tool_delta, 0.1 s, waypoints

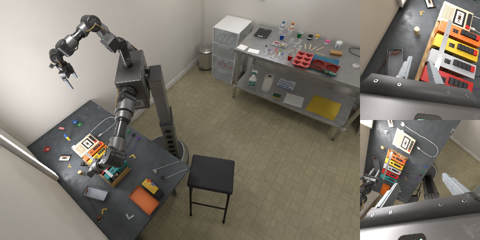R -834 854 1077, 0 100 0, -8 0 100, 110. L -777 1317 620, -55 79 27, 47 3 88, 39. Base. Camera 1511, -8 78 62, 100 10 0

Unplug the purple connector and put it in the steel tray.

R500500500 L488579491490496465500 B500500500
